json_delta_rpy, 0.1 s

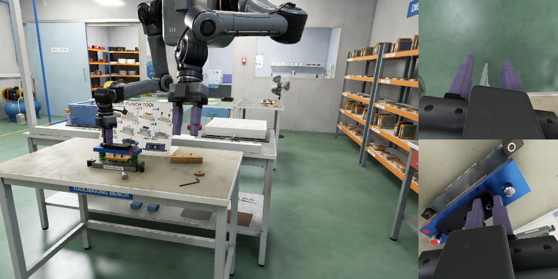R 321 -272 123, 0 0 -100, -13 -99 0, 17. L 546 337 301, 29 11 -95, 11 -99 -8, 42. Base. Camera 1094 742 463, -83 -50 -26, -52 85 2

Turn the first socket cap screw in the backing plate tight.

{"right": {"position": {"x": -0.2, "y": 0.5, "z": -0.1}, "rotation": {"roll": -0.1, "pitch": -0.1, "yaw": 12.5}}}
